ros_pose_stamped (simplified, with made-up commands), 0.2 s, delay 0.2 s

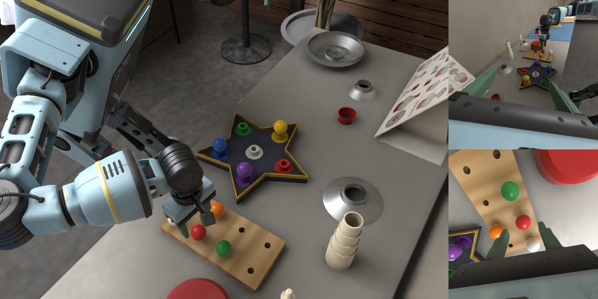R 400 -417 99, 1 -1 -100, -53 -85 1, 60. L 541 197 329, 8 -93 -35, -95 4 -32, 110. Base. Camera 603 -795 838, -19 62 -76, 98 20 -8
right_pose: {position: {x: 0.3998, y: -0.4174, z: 0.0990}, orientation: {x: 0.961, y: -0.275, z: 0.005, w: 0.004}}
right_gripper: {position: 0.0601}
left_pose: {position: {x: 0.5408, y: 0.1969, z: 0.3292}, orientation: {x: 0.501, y: -0.650, z: 0.481, w: 0.309}}
left_gripper: {position: 0.1100}
base: {forward: 0.0000, left: 0.0000, turn_left: 0.000}

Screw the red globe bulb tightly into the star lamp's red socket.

right_pose: {position: {x: 0.4003, y: -0.4173, z: 0.0915}, orientation: {x: 0.961, y: -0.275, z: 0.005, w: 0.004}}
left_pose: {position: {x: 0.5409, y: 0.1970, z: 0.3290}, orientation: {x: 0.501, y: -0.650, z: 0.481, w: 0.309}}
base: {forward: 0.0001, left: 0.0000, turn_left: 0.000}
